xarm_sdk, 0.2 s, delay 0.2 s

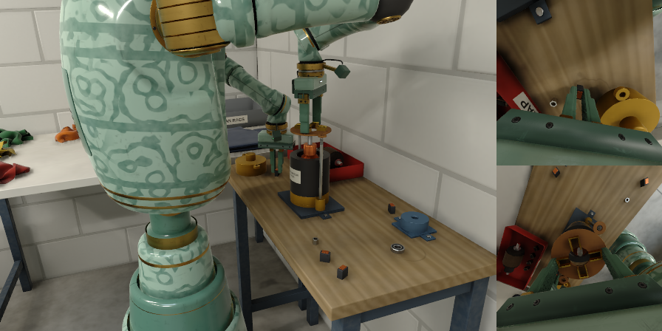R 377 -5 1001, 0 -1 -100, -73 -68 1, 81. L 375 219 804, -1 0 -100, -81 59 1, 11. Base. Camera -77 -857 1243, 29 89 -34, 94 -33 -4
right.set_servo_cartesian([376.7, -4.7, 1001.0, 179.4, -0.5, -46.8])
right.set_gripper_position(625)
left.set_servo_cartesian([374.8, 218.9, 804.5, 179.4, -0.5, -125.9])
left.set_gripper_position(84)
base.move(0.0, 0.0, 0.0)

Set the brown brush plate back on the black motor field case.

right.set_servo_cartesian([376.4, -4.0, 993.7, 179.5, -0.5, -46.8])
right.set_gripper_position(548)
left.set_servo_cartesian([374.9, 218.9, 804.5, 179.4, -0.5, -125.9])
left.set_gripper_position(0)
